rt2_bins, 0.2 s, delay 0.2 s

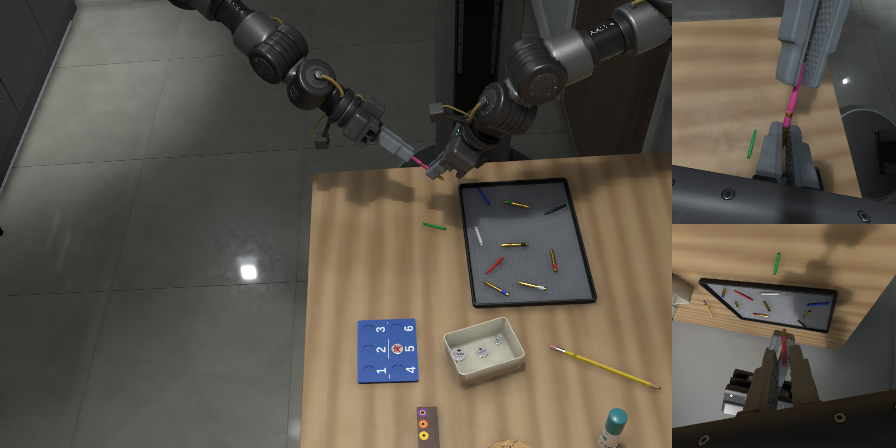R 535 -85 148, 14 81 -57, -91 -13 -40, 13. L 545 -31 119, -10 -56 -82, -98 18 0, 6. Camera 1509 87 1106, -62 -21 -75, -20 97 -10

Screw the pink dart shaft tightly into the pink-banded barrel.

0 128 128 129 128 128 128 255 128 128 128 128 128 128 255
